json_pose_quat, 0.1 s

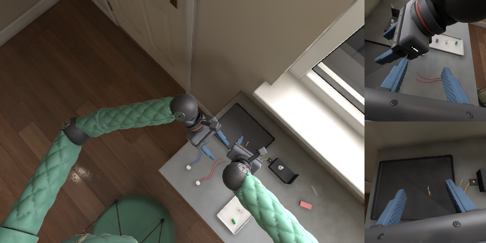R 522 -567 91, 55 -39 -74, -58 -81 0, 70. L 499 -443 157, -56 -60 -58, -73 68 0, 59. Camera 416 -332 1018, 21 2 -98, 2 -100 -2
{"right": {"position": [0.522, -0.567, 0.091], "rotation": [0.108, 0.888, -0.285, 0.343], "gripper": 0.070}, "left": {"position": [0.499, -0.443, 0.157], "rotation": [0.423, 0.354, -0.814, 0.182], "gripper": 0.059}}

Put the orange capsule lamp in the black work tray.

{"right": {"position": [0.522, -0.567, 0.098], "rotation": [0.109, 0.888, -0.285, 0.344]}, "left": {"position": [0.500, -0.443, 0.157]}}
